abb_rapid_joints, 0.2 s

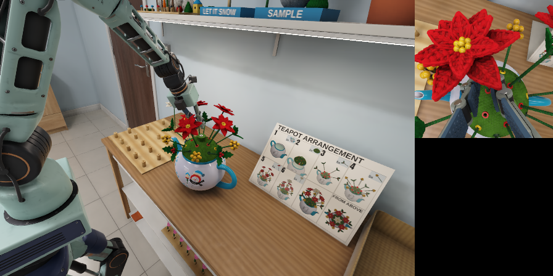R joints 16 20 32 115 -41 27 12, 570 78 271, 45 -2 -89, 50 -82 27, 17. Torso joints 386. Base. Camera 136 -513 666, 54 65 -53, 78 -62 4
MoveAbsJ [16.1,20.4,32.3,114.9,-41.3,26.9,11.6], vmax, fine, tool0;
g_MoveTo 17.0;
Set_torso [386.2];
Set_base [0.0,0.0,0.0];

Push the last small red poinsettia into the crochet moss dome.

MoveAbsJ [18.6,16.9,35.4,115.0,-36.2,30.5,7.8], vmax, fine, tool0;
Set_base [0.0,0.1,0.0];
